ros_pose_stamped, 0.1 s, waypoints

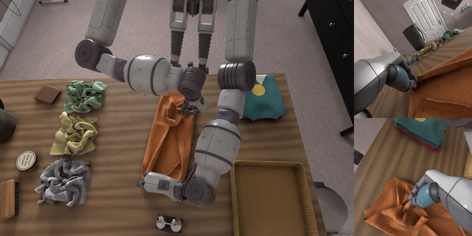R 560 71 828, 0 -57 -82, -1 82 -57, 0, tips 22 54 153, 30 65 155, 6 63 154. L 907 -21 815, 1 -48 -88, -5 87 -48, 0, tips 19 -50 154, 30 -59 154, 6 -63 154. Base. Camera 964 158 1641, -39 -13 -91, -19 98 -6
right_pose: {position: {x: 0.5595, y: 0.0712, z: 0.8275}, orientation: {x: 0.002, y: -0.954, z: 0.300, w: 0.002}}
right_gripper: {position: 0.0000}
right_thumb: {thumb_x: 0.0217, thumb_y: 0.0539, thumb_z: 0.1533}
right_index: {index_x: 0.0300, index_y: 0.0646, index_z: 0.1545}
right_middle: {middle_x: 0.0062, middle_y: 0.0627, middle_z: 0.1541}
left_pose: {position: {x: 0.9068, y: -0.0210, z: 0.8154}, orientation: {x: -0.024, y: 0.968, z: -0.250, w: 0.001}}
left_gripper: {position: 0.0000}
left_thumb: {thumb_x: 0.0195, thumb_y: -0.0501, thumb_z: 0.1537}
left_index: {index_x: 0.0295, index_y: -0.0593, index_z: 0.1537}
left_middle: {middle_x: 0.0058, middle_y: -0.0633, middle_z: 0.1543}
base: {forward: 0.0000, left: 0.0000, turn_left: 0.000}

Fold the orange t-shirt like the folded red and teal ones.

right_pose: {position: {x: 0.5592, y: 0.0729, z: 0.8233}, orientation: {x: 0.001, y: -0.954, z: 0.301, w: 0.002}}
right_gripper: {position: 0.0003}
right_thumb: {thumb_x: 0.0266, thumb_y: 0.0907, thumb_z: 0.1342}
right_index: {index_x: 0.0285, index_y: 0.0400, index_z: 0.1424}
right_middle: {middle_x: 0.0066, middle_y: 0.0510, middle_z: 0.1473}
left_pose: {position: {x: 0.9067, y: -0.0211, z: 0.8148}, orientation: {x: -0.024, y: 0.968, z: -0.249, w: 0.002}}
left_thumb: {thumb_x: 0.0260, thumb_y: -0.0894, thumb_z: 0.1344}
left_index: {index_x: 0.0279, index_y: -0.0373, index_z: 0.1422}
left_middle: {middle_x: 0.0069, middle_y: -0.0504, middle_z: 0.1477}
base: {forward: 0.0004, left: -0.0002, turn_left: 0.000}
